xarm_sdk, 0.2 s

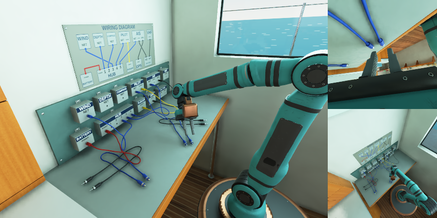R 373 29 47, -46 54 -70, -76 -65 0, 24. Camera 107 696 531, 47 -76 -44, -86 -51 -4
arm.set_servo_cartesian([372.8, 28.6, 47.4, -179.8, 45.2, -49.4])
arm.set_gripper_position(187)

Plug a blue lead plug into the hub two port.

arm.set_servo_cartesian([364.8, 38.1, 16.5, -179.8, 45.2, -46.7])
